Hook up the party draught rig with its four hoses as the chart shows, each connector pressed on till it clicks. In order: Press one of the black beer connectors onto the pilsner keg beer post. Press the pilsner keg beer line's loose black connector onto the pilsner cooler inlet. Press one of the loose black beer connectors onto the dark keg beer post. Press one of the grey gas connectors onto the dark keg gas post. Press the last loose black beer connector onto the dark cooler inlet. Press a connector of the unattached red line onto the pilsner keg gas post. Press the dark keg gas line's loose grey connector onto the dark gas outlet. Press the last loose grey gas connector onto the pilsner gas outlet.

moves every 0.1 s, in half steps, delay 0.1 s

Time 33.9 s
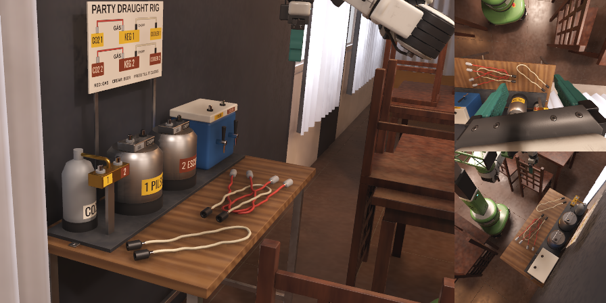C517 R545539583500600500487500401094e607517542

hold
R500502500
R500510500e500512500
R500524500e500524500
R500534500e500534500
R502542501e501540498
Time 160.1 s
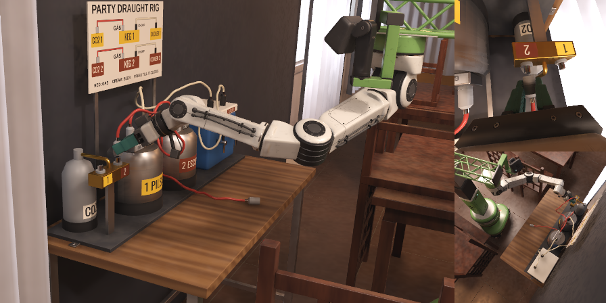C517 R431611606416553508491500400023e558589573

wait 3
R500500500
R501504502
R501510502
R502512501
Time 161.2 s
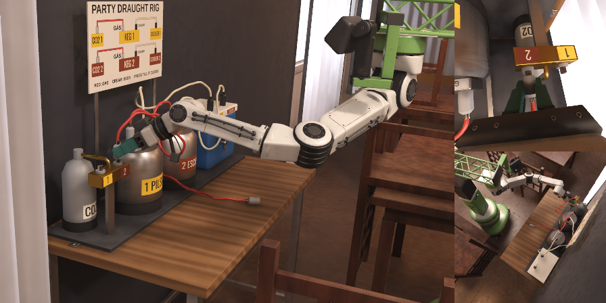C517 R431614606416553508491500400023e558591573

R504510501
R504512501
R504516501
R504516501
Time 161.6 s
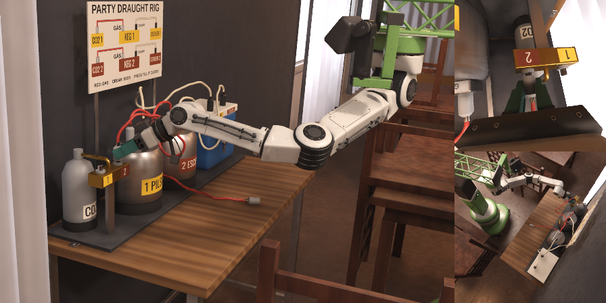C517 R431615606415552508491500400023e558592573

R504520501501502496500
R504524501
R504528501
R504530501
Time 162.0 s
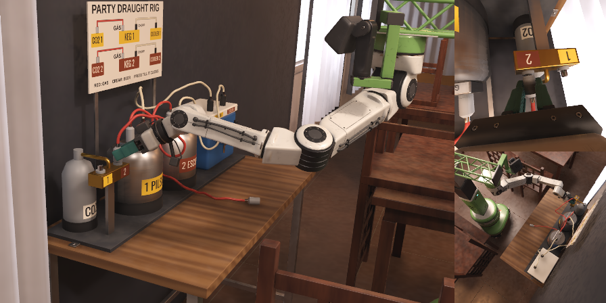C517 R431615606415551509490500401023e559593573

R504530501e500500500
R504534501
hold
R504532501
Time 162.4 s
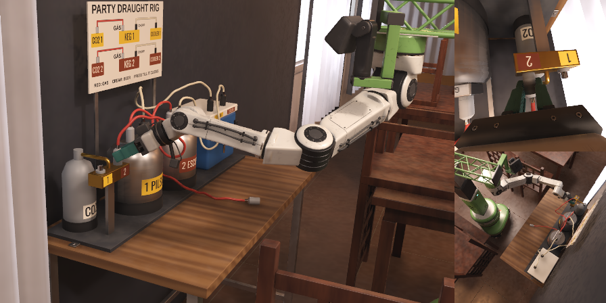C517 R431616606414550509490500401023e559592573

R504528501
R504524501
R504518501
R504514501
R502508501
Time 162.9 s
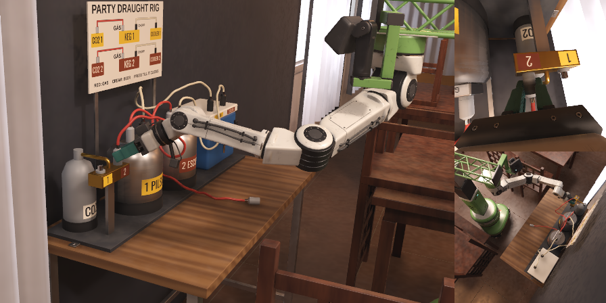C517 R431616606415551509490500401023e559592573

R502504501
R502498501
R502494501
R502492501
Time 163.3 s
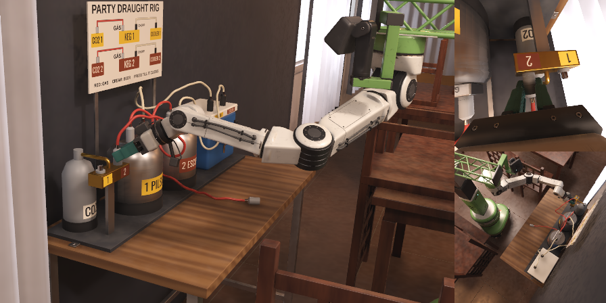C517 R431616606416553509490500401023e558591573

hold
hold
R502498501
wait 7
R500498500500500500514
hold
hold
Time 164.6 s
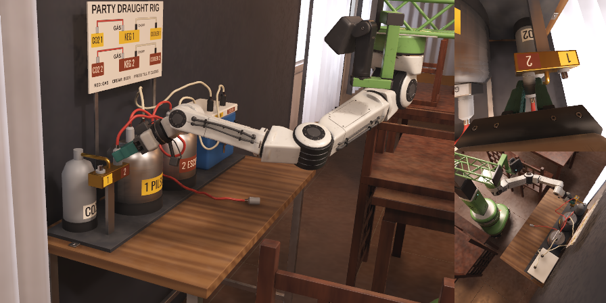C517 R431616606416553509490500400023e558591573

hold
hold
hold
R502500501
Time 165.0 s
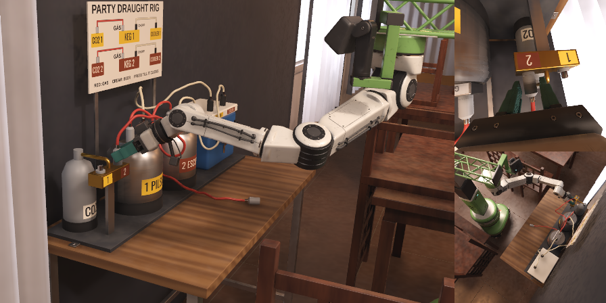C517 R431616607416553509490500401037e558591573

R513490499
R528480497
R551476497499498496500
R573482499501498490500
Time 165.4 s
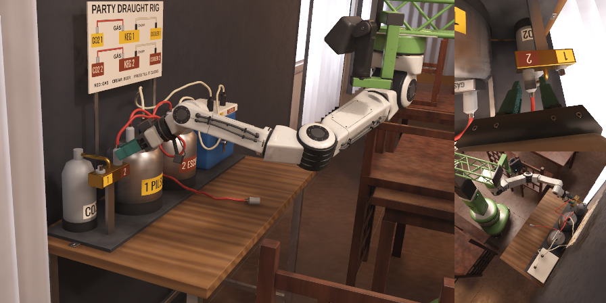C517 R437613606416554508491500400037e562591570

R596496503500498477500e542488460
R616516507499498465500e543480458
R630528510499498456500e539478463
R636536510500498452500e535484470
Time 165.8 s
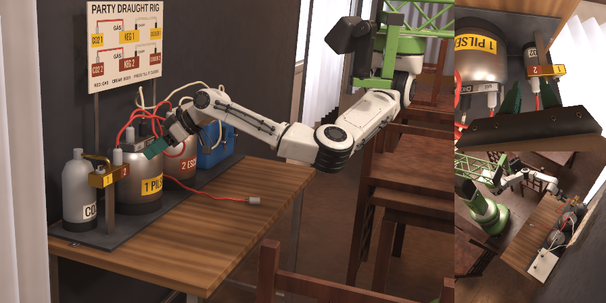C517 R460615607430571506493502400037e571589561

R636534510500498452500e532482473
R635536516499498452500e525480478
R622538533499498452500
R605542555499498450500
